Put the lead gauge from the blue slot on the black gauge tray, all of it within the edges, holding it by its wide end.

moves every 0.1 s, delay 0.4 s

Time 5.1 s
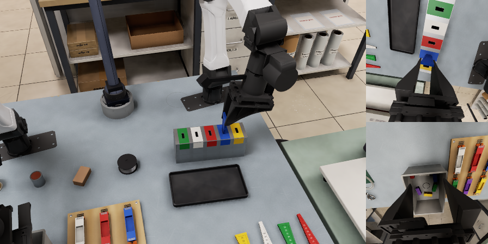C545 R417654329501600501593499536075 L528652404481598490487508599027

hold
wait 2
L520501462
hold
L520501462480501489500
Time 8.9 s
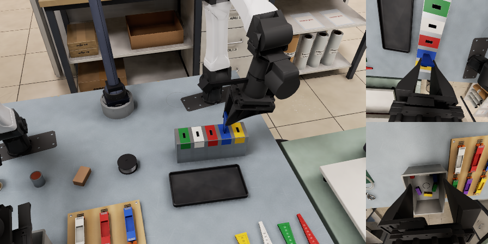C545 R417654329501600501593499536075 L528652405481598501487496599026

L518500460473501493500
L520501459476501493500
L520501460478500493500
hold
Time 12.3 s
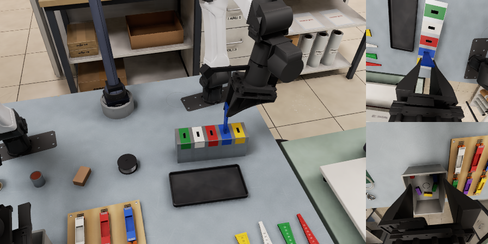C545 R417654329501600501593499536075 L528644407479597491488507599026

L501490492507502487500
L499492471510503485500
L495496455511503485500
L490504448509503485500
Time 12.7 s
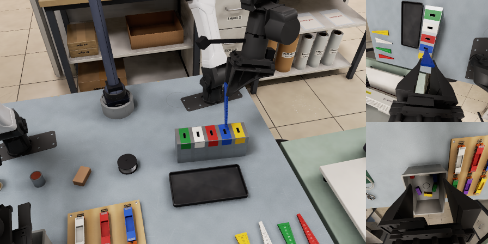C545 R417654329501600501593499536075 L527635413484594471488527596026

L487511445508502485500
L484520446506501485500
L483527447505501484500
L485534454506502483500
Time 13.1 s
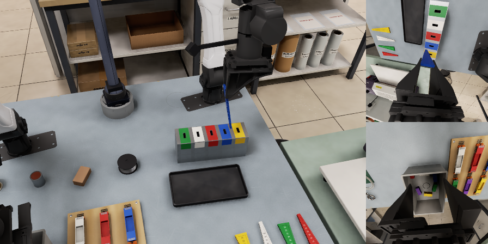C545 R417654329501600501593499536075 L527633405500599483496517598026

L489537463507502483500
L493534475508501485500
L496529483508501488500
L498518491505500492500
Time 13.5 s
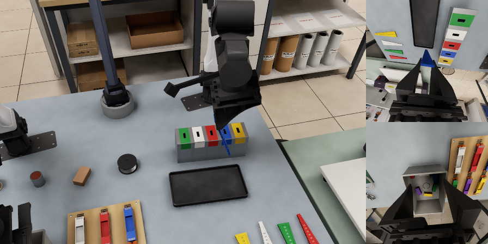C545 R417654329501600501593499536075 L522640385520598493501507600026

L499509495502500496500
hold
hold
L506510498501501499509
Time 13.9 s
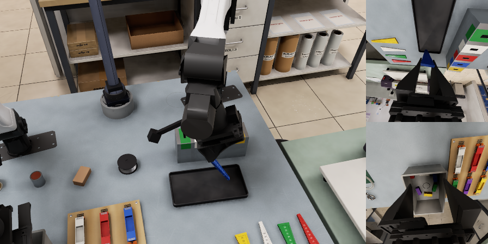C545 R417654329501600501593499536075 L519652375538593503504495600026

L511518498500502498500
L505524499
L497523500
L489521499
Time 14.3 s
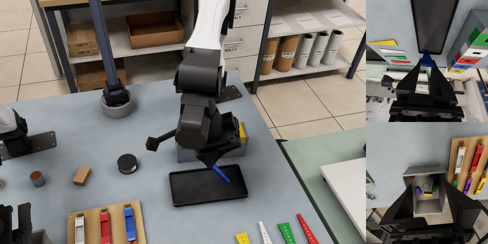C545 R417654329501600501593499536075 L519654374540591504503494600026

L483523500
L480528501
L481530502502499500509
L484530503
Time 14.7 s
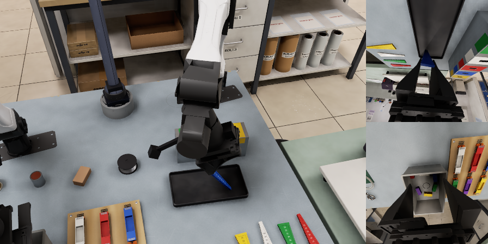C545 R417655329501600501593499536075 L519661373541591503505494600026

L486530503
L488529503
L490528503
L493521503
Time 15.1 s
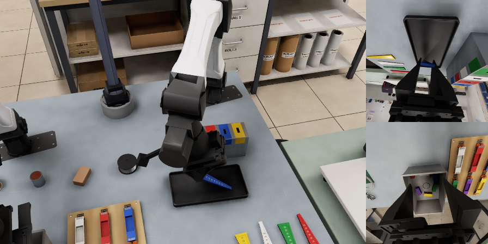C545 R417654329501600501593499536075 L512669374541591504505494600027

L495515503
hold
hold
hold
